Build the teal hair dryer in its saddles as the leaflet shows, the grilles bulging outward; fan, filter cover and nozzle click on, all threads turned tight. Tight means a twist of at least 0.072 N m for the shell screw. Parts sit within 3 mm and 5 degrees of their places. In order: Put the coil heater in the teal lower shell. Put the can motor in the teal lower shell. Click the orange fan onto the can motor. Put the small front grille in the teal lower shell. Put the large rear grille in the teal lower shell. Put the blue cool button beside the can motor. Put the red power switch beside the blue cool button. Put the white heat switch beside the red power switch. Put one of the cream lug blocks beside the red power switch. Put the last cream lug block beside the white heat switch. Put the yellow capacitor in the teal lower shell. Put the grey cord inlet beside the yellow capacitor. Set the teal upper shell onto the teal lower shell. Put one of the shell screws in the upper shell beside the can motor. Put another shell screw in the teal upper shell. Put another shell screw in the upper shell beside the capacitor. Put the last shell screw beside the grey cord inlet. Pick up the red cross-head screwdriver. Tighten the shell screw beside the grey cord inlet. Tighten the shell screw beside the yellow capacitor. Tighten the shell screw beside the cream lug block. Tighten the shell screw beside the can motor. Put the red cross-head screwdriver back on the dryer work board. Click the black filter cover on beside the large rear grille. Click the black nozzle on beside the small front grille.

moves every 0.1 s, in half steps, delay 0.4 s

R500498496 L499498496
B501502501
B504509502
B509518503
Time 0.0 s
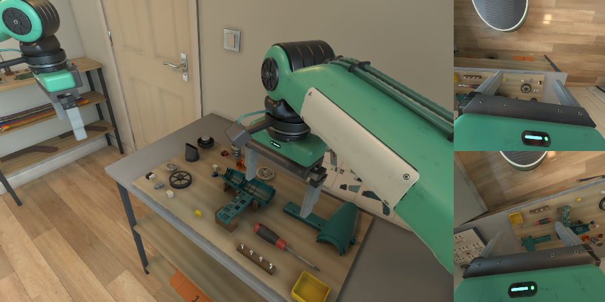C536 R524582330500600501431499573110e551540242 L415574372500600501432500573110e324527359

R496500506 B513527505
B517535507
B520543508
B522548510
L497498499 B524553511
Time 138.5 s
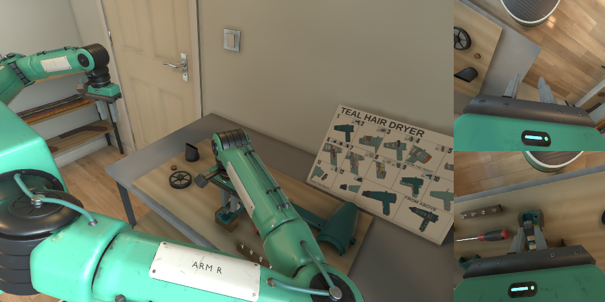C536 R505641376501600501423500564021e533595287 L397613453500600500406500533039e311581480

R489512487
R496510495
hold
hold
hold
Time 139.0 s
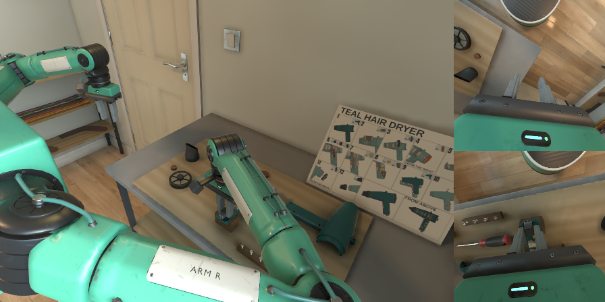C536 R502643372500600501423499564021e532596284 L397613453500600500406500533039e311581480

hold
R499500496500498500500
R499502496
R497504499
R497506499
R499506498
R499506498
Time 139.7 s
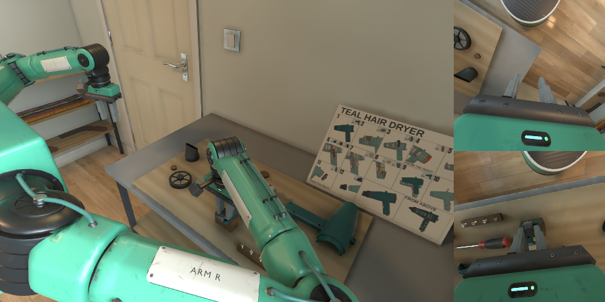C536 R501644371500600501423499564021e532596284 L397613453500600500406500533039e311581480

R499506498
R497506499
hold
hold
R499498498
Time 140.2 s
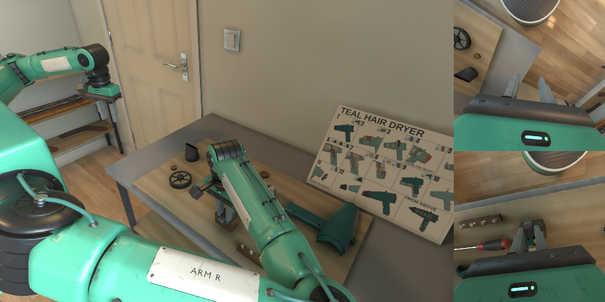C536 R501647371500600501423499564021e532597283 L397613453500600500406500533039e311581480

hold
hold
hold
R497498499500500500540
R499498498500500500540
R500498500500500500540
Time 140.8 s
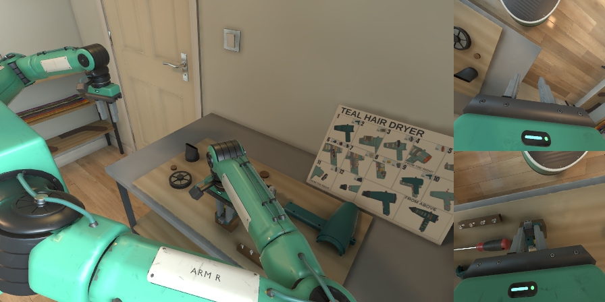C536 R501647371500600501423499564021e532597283 L397613453500600500406500533039e311581480

R500500500500500500540
R497500499500500500527
hold
hold
R499490498
R499482498
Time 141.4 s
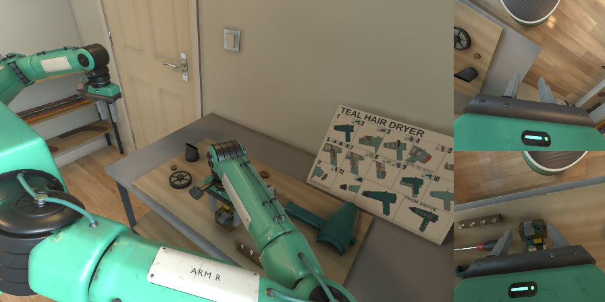C536 R502647371500600501423499564087e532597284 L397613453500600500406500533039e311581480

R502480499
R506482500
R523484500
R543484501
R565486501499500498500
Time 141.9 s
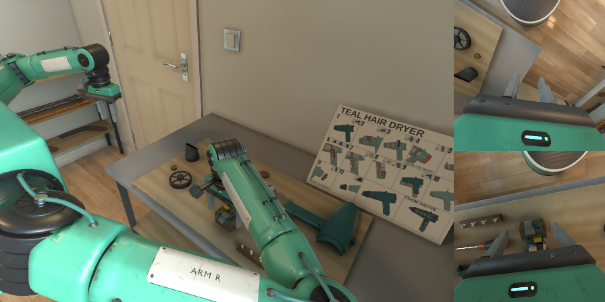C536 R501645371500600501423499564092e532597284 L397613453500600500406500533039e311581480

R585492500
R599496501
R603500502
R603504502500498500500
R603506502
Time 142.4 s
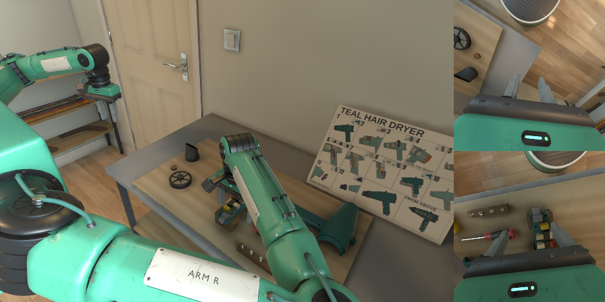C536 R511641372500600501423500564092e532594282 L397613453500600500406500533039e311581480

R603508502
R604508504499500498500e506494521
R604508504e507496531
R602508504
R601512503
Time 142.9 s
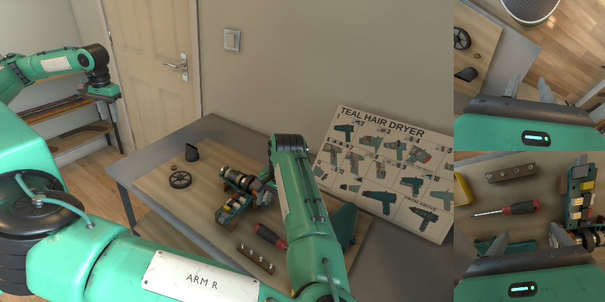C536 R543642373499600501422499563092e532594281 L397613453500600500406500533039e311581480

R601512503499498498500
R593514504
R579514505
R558512502
R537508501
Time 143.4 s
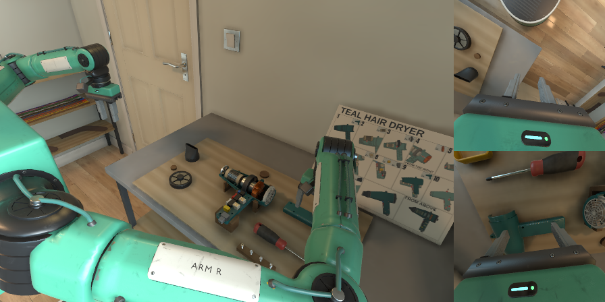C536 R569644373499600500422499563092e533594288 L397613453500600500406500533039e311581480

R520502501
hold
R498498501
hold
hold
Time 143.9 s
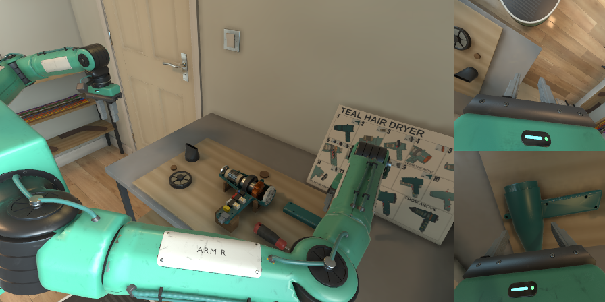C536 R589648374499600500422500562092e534595299 L397613453500600500406500533039e311581480

R498504501
R498512501
R498522501
R498532501
R499534503499500498500
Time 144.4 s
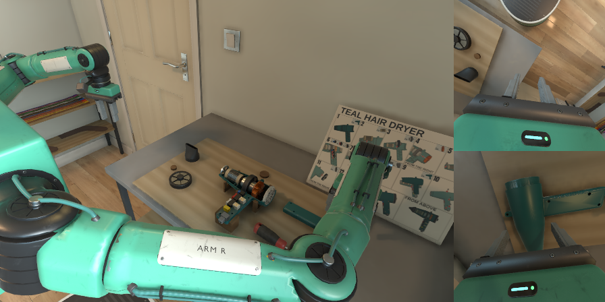C536 R590649374500600500422500562092e534595300 L397613453500600500406500533039e311581480

R499528503
R498520501
R497510499
R497502499
hold
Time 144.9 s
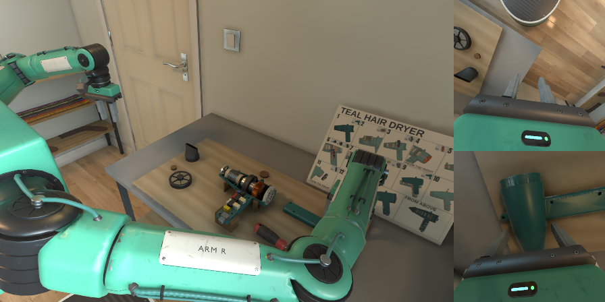C536 R590657375501600500422501562092e533599301 L397613453500600500406500533039e311581480

hold
R497498499500500500478
hold
hold
hold
hold
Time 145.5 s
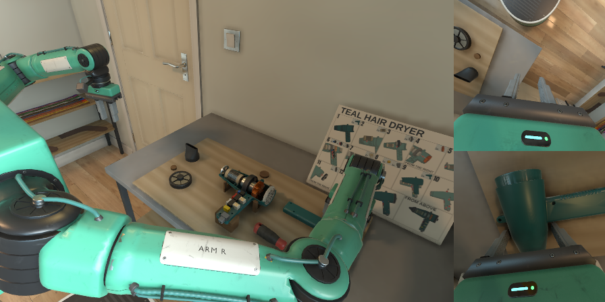C536 R590659375501600500422501562092e533600301 L397613453500600500406500533039e311581480

hold
R499490498
R497480499e502490506
R498474501e502486506
R496470501500496500500e503486507
R487454505500486500500
R476436511500476500500
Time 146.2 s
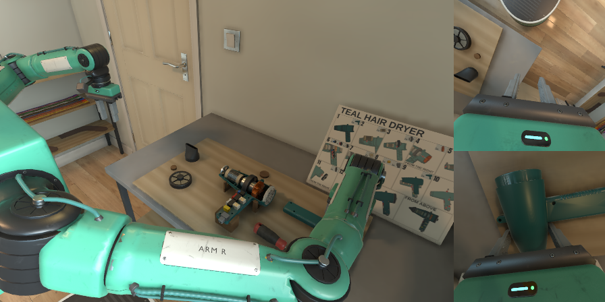C536 R590657375501600500422501562080e533599301 L397613453500600500406500533039e311581480

R458424520500462500500
R440420527501448502500
R423428533501440502500
R412438537500436500500
R402450541498432501500e502482510
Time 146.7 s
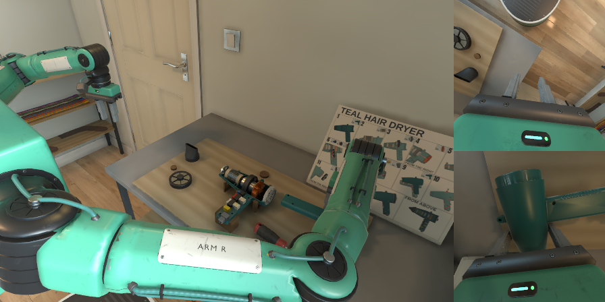C536 R585644378502600500411501546080e534593299 L397613453500600500406500533039e311581480

R396460541499430503500
R393472538501430502500
R394482536501430502500
R401500531501432502500
R412516527501436502500
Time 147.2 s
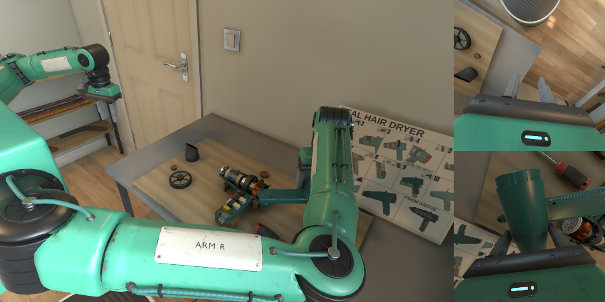C536 R564629387502600500400502492080e535589299 L397613453500600500406500533039e311581480

R432528519499448503500
R453534511499462503500
R474530505500478500500
R490520502502490499500
R497508499500496500500
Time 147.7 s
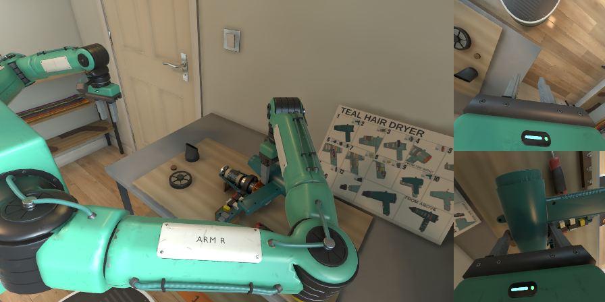C536 R537629396501600501425502434080e535590303 L397613453500600500406500533039e311581480

hold
hold
R489498506
R480500514e500498517
R468504523e499496532
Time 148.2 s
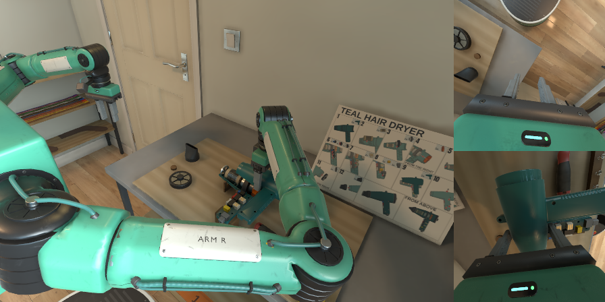C536 R533635397500600501436501423080e534593305 L397613453500600500406500533039e311581480

R457506533
R452506537
R454508537
R463512527
R477516517
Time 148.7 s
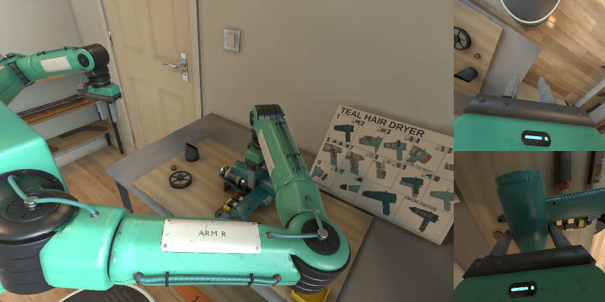C536 R526636402500600501436501423080e534593311 L397613453500600500406500533039e311581480

R489514506
R496510500
R499504498
R499500498
hold
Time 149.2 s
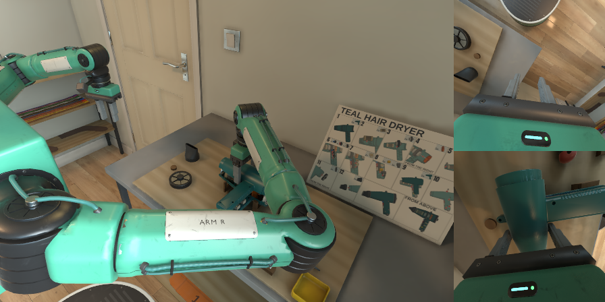C536 R518640409500600501436501423080e533596318 L397613453500600500406500533039e311581480

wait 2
R499500498
R499502498500498500500
R499504498
R499506498
R499508498
R499508498
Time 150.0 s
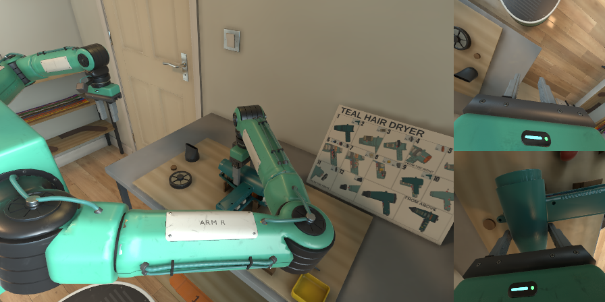C536 R518641409500600501436501423080e533597318 L397613453500600500406500533039e311581480

R499508498
R499508498
R499508498
R497508499
R497508499
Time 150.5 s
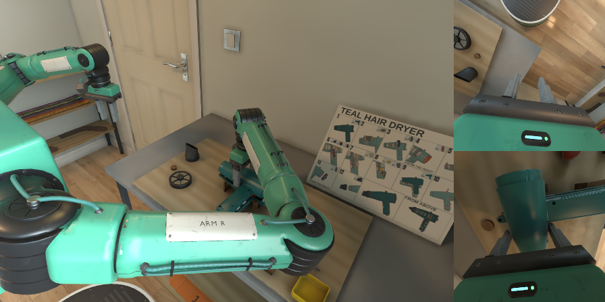C536 R518644409500600501437501422080e533598318 L397613453500600500406500533039e311581480

R499508498
hold
hold
hold
R499500498498500501510
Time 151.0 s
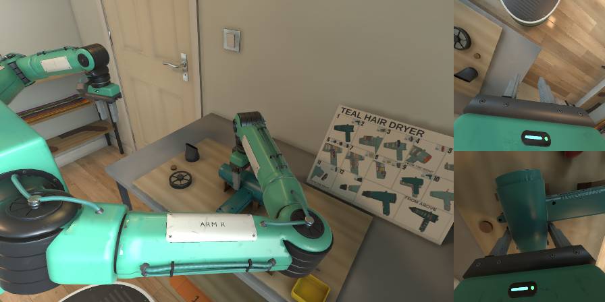C536 R518646409500600501437501423080e533599318 L397613453500600500406500533039e311581480

R499500498498500501505
hold
hold
R497492499
R499482498
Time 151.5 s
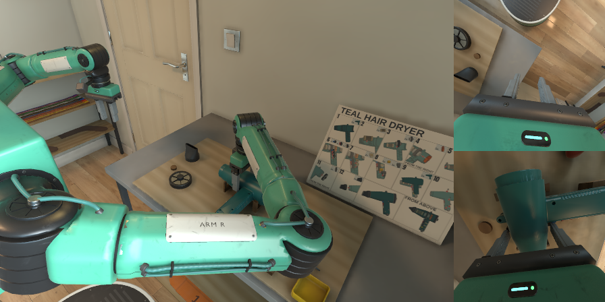C536 R518647409501600501437501422085e532599318 L397613453500600500406500533039e311581480

R499474496
R499472496500502500500
R498468490500506500500
R497458475500514500500
R496448455500522500500
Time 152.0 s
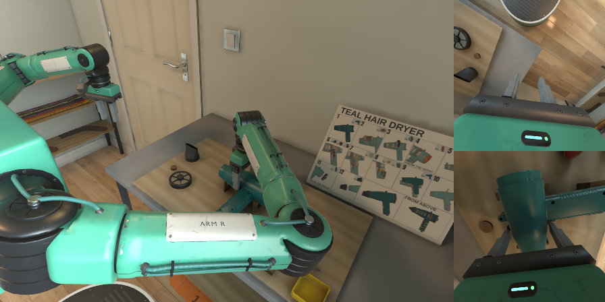C536 R518645409500600500437500422085e533598318 L397613453500600500406500533039e311581480

R495448429500528500500e508478441
R492462409500534500500e507478421
R490478395500538500500
R491496386498540501500
R491512384499540503500
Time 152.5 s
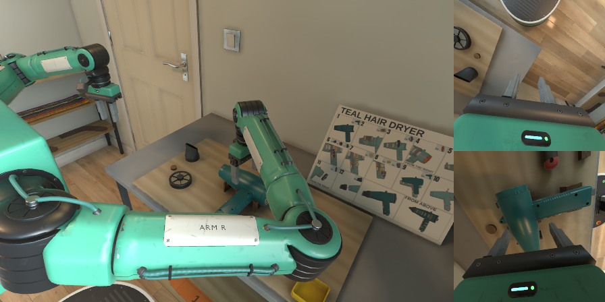C536 R517634402501600500427501431085e534595313 L397613453500600500406500533039e311581480

R490526388501538502500
R491540397500536500500
R492550411498534501500
R493556430498530501500
R493552453498522501500
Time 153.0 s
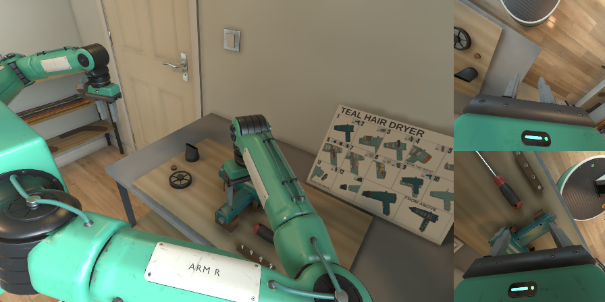C536 R515633369500600501406500466085e531591279 L397613453500600500406500533039e311581480

R495540476500512500500
R498524488500506500500
R498510494
hold
hold
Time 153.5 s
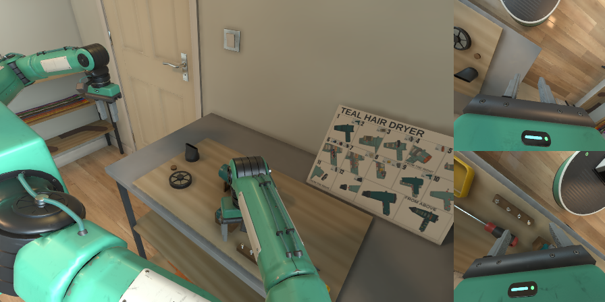C536 R513646353500600500401500489085e526590262 L397613453500600500406500533039e311581480

R500496500500500500460
R500498500500500500460
R497498499500500500460
R497498499500500500466
hold
hold
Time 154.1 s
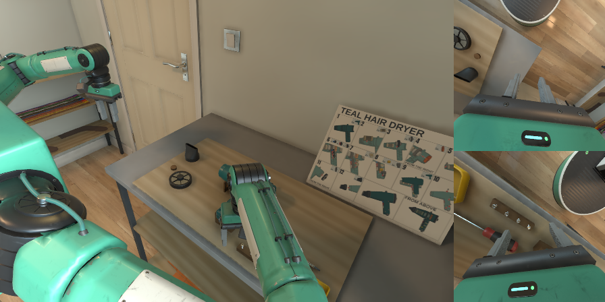C536 R513649352500600500400500490076e525590261 L397613453500600500406500533039e311581480

hold
R498504501
R499512503
R501520504
R501524504
R498520501
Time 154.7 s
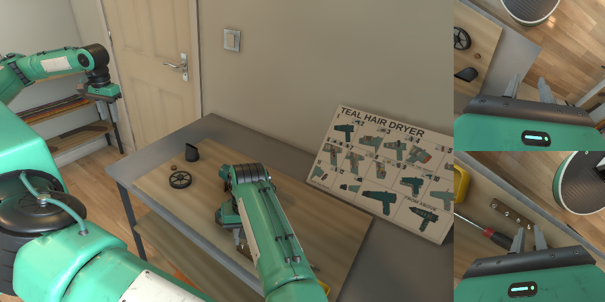C536 R513649352500600500400500490021e525590261 L397613453500600500406500533039e311581480

R497512499
hold
hold
hold
R500498500500500500487
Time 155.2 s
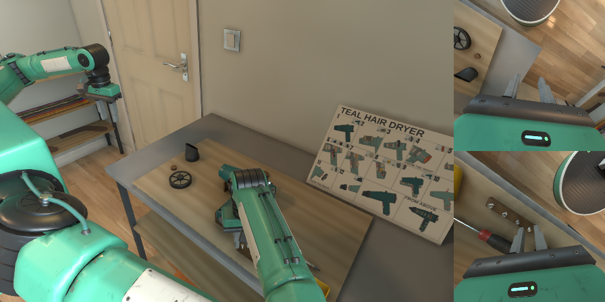C536 R514654353500600500400499490021e525592262 L397613453500600500406500533039e311581480

hold
R497498499
R497498499502500499497
hold
hold
R497492499
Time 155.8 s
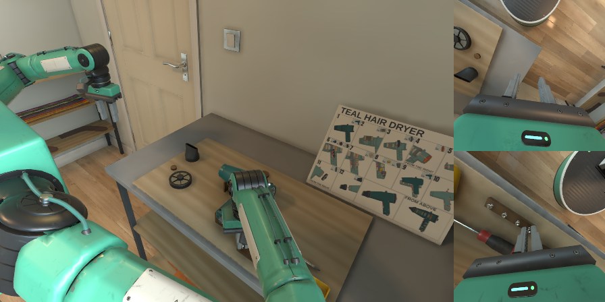C536 R514655353500600500400499490009e525592262 L397613453500600500406500533039e311581480

R497484499
R499476498
R500472500
R498472501
R500474504500502500500
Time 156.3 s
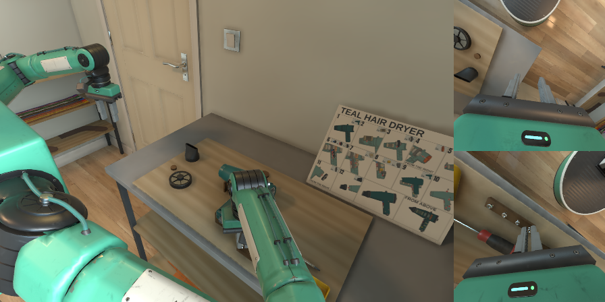C536 R514654353500600500400500490008e525591262 L397613453500600500406500533039e311581480

R504464516500510500500e510492520
R507452531500516500500
R515446550500522500500
R521448567500528500500
R526456580500530500500
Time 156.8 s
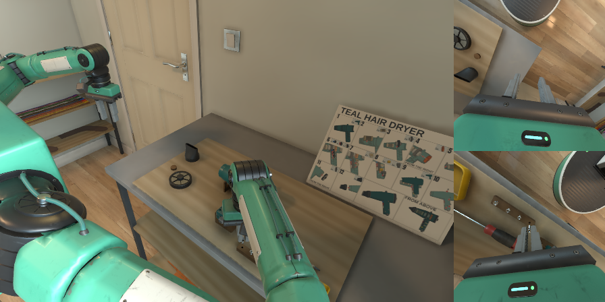C536 R514646354500600500400500492008e525590262 L397613453500600500406500533039e311581480

R527464588500532500500
R528472592499532498500
R529478596499530498500
R529484596500532500500e509500597
R529488594502532499500e504496595
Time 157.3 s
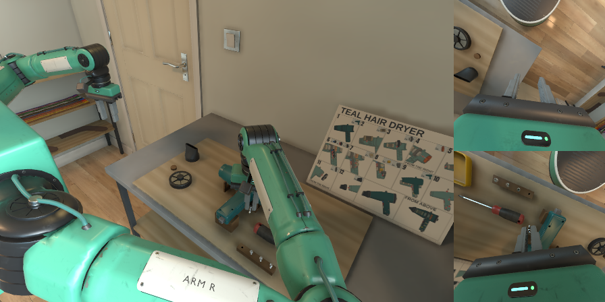C536 R520633372499600500401499517008e531591278 L397613453500600500406500533039e311581480

R527500590501532497500e498504586
R524512581501532497500e494506581
R519522563502528499500
R514526544502522499500
R508522522501512497500
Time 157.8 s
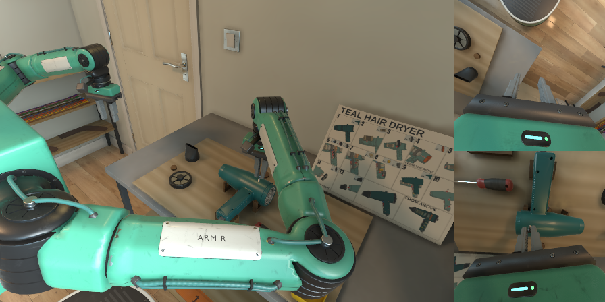C536 R529629401499600500413499549008e534592310 L397613453500600500406500533039e311581480

R503516507501506497500
R500508500502502499500
hold
hold
hold
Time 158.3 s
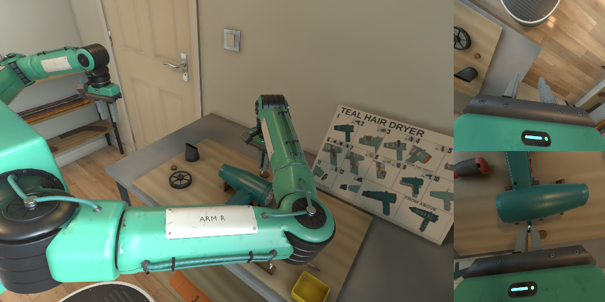C536 R533634412500600500422500563008e533594320 L397613453500600500406500533039e311581480

R499502498497500497500
R500506500495500491500
R498506501
R497506499
R499508498
R499508498
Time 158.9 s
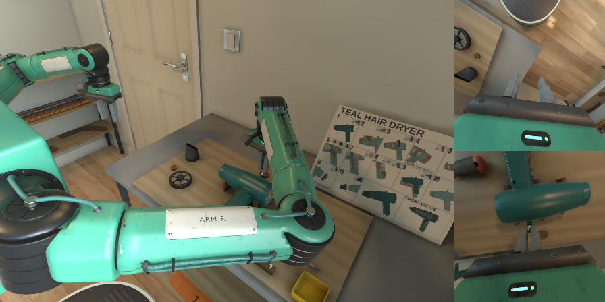C536 R533636412501600500423501563008e533594321 L397613453500600500406500533039e311581480

R499508498
R499508498
R499508498
R499508498
R499508498
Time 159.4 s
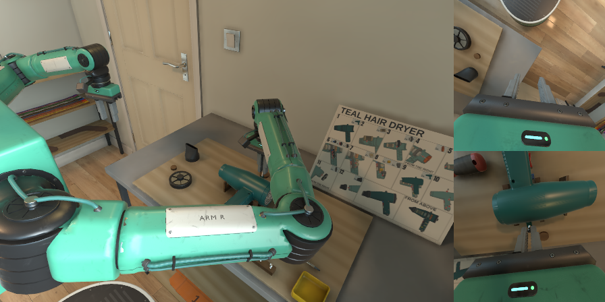C536 R533638413503600498423504563008e533595321 L397613453500600500406500533039e311581480

R499508498
R497506499
R497506499
hold
R499500498
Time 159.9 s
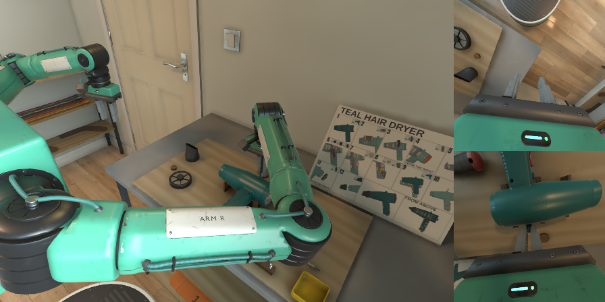C536 R533641413503600498423504563008e532596321 L397613453500600500406500533039e311581480

hold
hold
R499500498498500501513
hold
R499498498
hold
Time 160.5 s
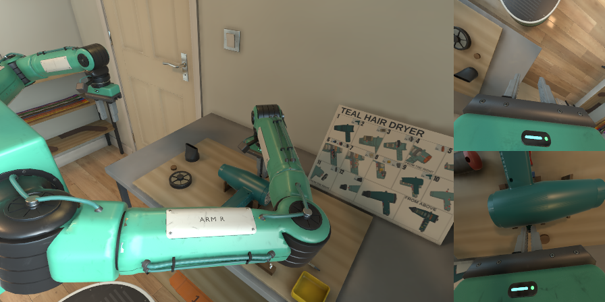C536 R533642413503600498423504563008e532597321 L397613453500600500406500533039e311581480

R499490498
R499480498
R499476496
R498476494500498500500
R497474486500492500500
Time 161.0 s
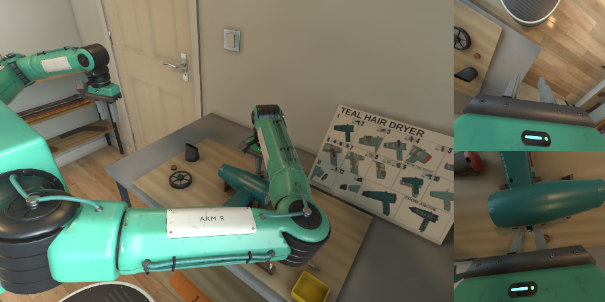C536 R533642413503600497423504563021e532597322 L397613453500600500406500533039e311581480

R493470471501486502500
R488468451501480502500
R486472428501474502500e509486433
R482482413501470502500e507488416
R479494403501470502500e502492409
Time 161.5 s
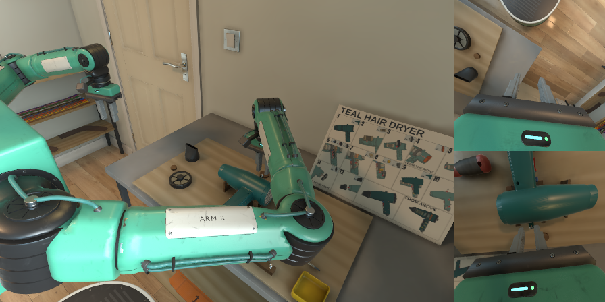C536 R532636410503600498420504560021e533595321 L397613453500600500406500533039e311581480

R477504400501470502500
R479510399499470503500
R479514399499470503500
R477520400499470503500
R478526401499470503500
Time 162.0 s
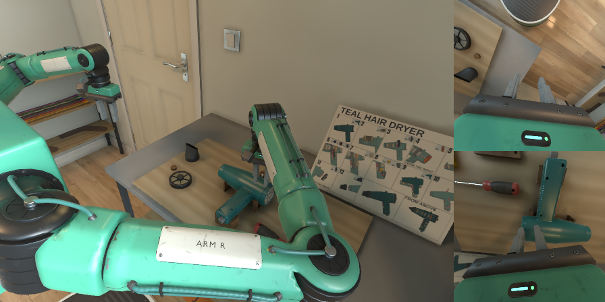C536 R528632389503600500407503537021e535591300 L397613453500600500406500533039e311581480

R480532407499470503500
R482538419499472503500
R486542435499476503500
R489540455498482501500
R493530475500488500500
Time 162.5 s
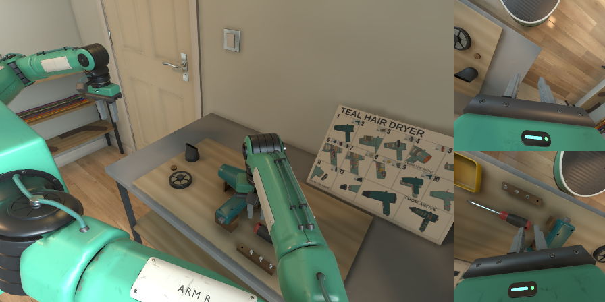C536 R522638361501600500400501509021e529590272 L397613453500600500406500533039e311581480

R496518489500494500500
R498506494
hold
R497498499
hold
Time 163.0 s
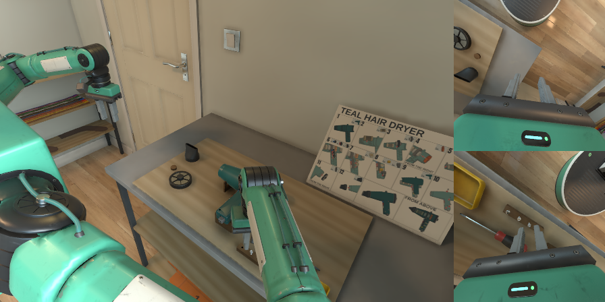C536 R519648348500600500400500491021e523587256 L397613453500600500406500533039e311581480

R498502501
R499510503
R499518503503498501500
R499522503
R498522501
R498514501
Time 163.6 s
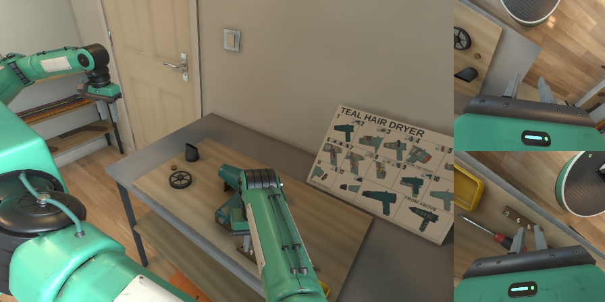C536 R519650348500600499400500491021e523588256 L397613453500600500406500533039e311581480

R498506501
hold
hold
hold
R499498498500500500486
